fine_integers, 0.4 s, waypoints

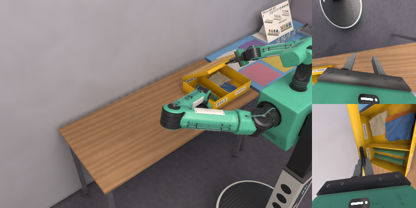R 657 -276 330, 75 2 -66, -66 -1 -75, 11. L 424 251 255, 0 -1 -100, 35 94 0, 51. Base. Camera -412 1202 1519, 59 -45 -67, -61 -79 -1
65685,-27553,32967,-17236,17014,-7644,1063,42428,25062,25490,5499,30890,-75,5085,0,0,0

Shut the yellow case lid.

62291,-27803,29034,-16449,16159,-8555,857,42350,24961,25541,5497,30878,-71,5085,37,-2,-1
